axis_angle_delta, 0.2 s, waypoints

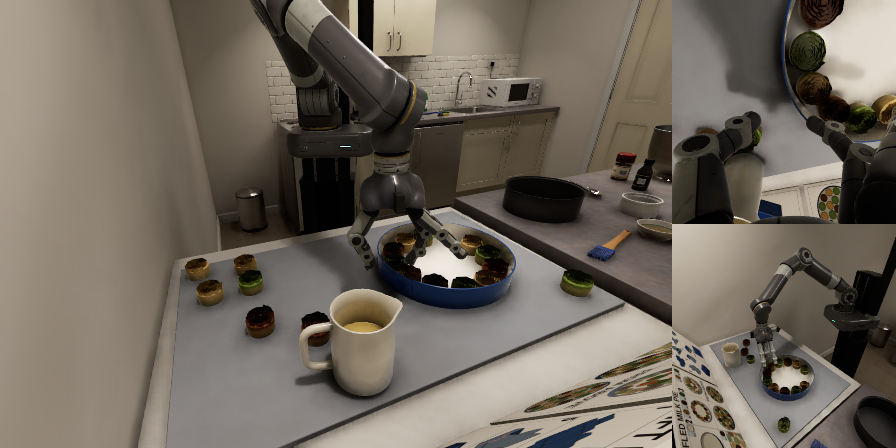R 650 205 108, -1 4 -100, -16 99 4, 56, tips 0 -41 176, 30 124 157, 0 39 178, -30 125 157. Base. Camera 1183 153 435, -90 -9 -43, -8 100 -4

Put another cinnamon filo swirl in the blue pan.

position: 3.4 -4.0 0.0; rotation: 0.00 -0.04 1.00 7.8; gripper: 5.7; thumb: 0.0 -0.1 0.0; index: 0.0 0.0 0.0; middle: 0.0 0.0 0.0; ring: 0.0 0.0 0.0
base: 0.0 0.0 0.0
